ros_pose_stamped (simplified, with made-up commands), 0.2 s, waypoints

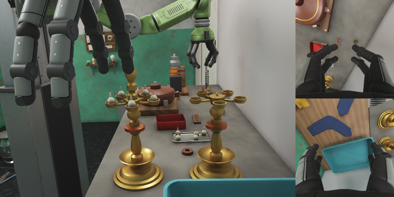R 386 -512 342, 0 0 -100, 0 100 0, 126, tips 18 -74 147, 18 74 147, -18 74 147, -18 -74 147. L 409 349 220, 1 -1 -100, 85 52 0, 35, tips 19 26 146, 18 -26 147, -18 -26 147, -18 26 146. Base. Camera 540 -766 391, -31 91 -27, 95 31 -6
right_pose: {position: {x: 0.3855, y: -0.5122, z: 0.3422}, orientation: {x: 0.000, y: 1.000, z: 0.000, w: 0.000}}
right_gripper: {position: 0.1261}
right_thumb: {thumb_x: 0.0185, thumb_y: -0.0738, thumb_z: 0.1467}
right_index: {index_x: 0.0184, index_y: 0.0737, index_z: 0.1467}
right_middle: {middle_x: -0.0184, middle_y: 0.0737, middle_z: 0.1467}
right_ring: {ring_x: -0.0184, ring_y: -0.0737, ring_z: 0.1467}
left_pose: {position: {x: 0.4091, y: 0.3494, z: 0.2198}, orientation: {x: 0.490, y: 0.872, z: -0.002, w: 0.005}}
left_gripper: {position: 0.0352}
left_thumb: {thumb_x: 0.0186, thumb_y: 0.0256, thumb_z: 0.1463}
left_index: {index_x: 0.0184, index_y: -0.0257, index_z: 0.1469}
left_middle: {middle_x: -0.0184, middle_y: -0.0257, middle_z: 0.1468}
left_ring: {ring_x: -0.0184, ring_y: 0.0261, ring_z: 0.1463}
base: {forward: 0.0000, left: 0.0000, turn_left: 0.000}

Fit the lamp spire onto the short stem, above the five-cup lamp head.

right_pose: {position: {x: 0.3854, y: -0.5122, z: 0.3422}, orientation: {x: 0.000, y: 1.000, z: -0.001, w: 0.000}}
left_pose: {position: {x: 0.3799, y: 0.3944, z: 0.2098}, orientation: {x: 0.522, y: 0.853, z: -0.001, w: 0.001}}
left_gripper: {position: 0.0359}
left_thumb: {thumb_x: 0.0186, thumb_y: 0.0258, thumb_z: 0.1463}
left_index: {index_x: 0.0184, index_y: -0.0263, index_z: 0.1472}
left_middle: {middle_x: -0.0184, middle_y: -0.0263, middle_z: 0.1471}
left_ring: {ring_x: -0.0184, ring_y: 0.0266, ring_z: 0.1464}
base: {forward: 0.0001, left: 0.0000, turn_left: 0.000}
